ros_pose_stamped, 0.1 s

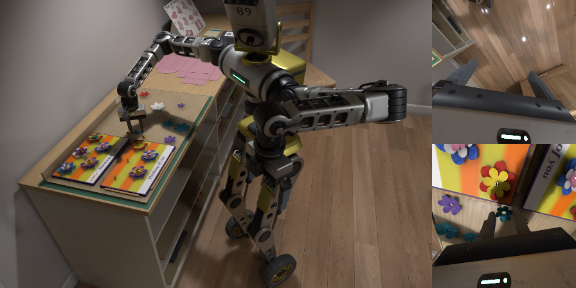R 418 -364 75, 0 0 -100, 94 -35 0, 36. L 323 429 349, 0 0 -100, 0 100 0, 110. Base. Camera 690 855 949, -37 -68 -63, -86 51 -4
right_pose: {position: {x: 0.4178, y: -0.3643, z: 0.0746}, orientation: {x: -0.820, y: -0.572, z: 0.002, w: 0.000}}
right_gripper: {position: 0.0364}
left_pose: {position: {x: 0.3233, y: 0.4287, z: 0.3490}, orientation: {x: -0.001, y: 1.000, z: 0.000, w: 0.001}}
left_gripper: {position: 0.1100}
base: {forward: 0.0000, left: 0.0000, turn_left: 0.000}

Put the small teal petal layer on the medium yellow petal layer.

right_pose: {position: {x: 0.4265, y: -0.3403, z: 0.0746}, orientation: {x: -0.808, y: -0.589, z: 0.002, w: 0.000}}
right_gripper: {position: 0.0359}
left_pose: {position: {x: 0.3231, y: 0.4287, z: 0.3492}, orientation: {x: -0.001, y: 1.000, z: 0.000, w: 0.001}}
base: {forward: -0.0001, left: 0.0000, turn_left: 0.000}
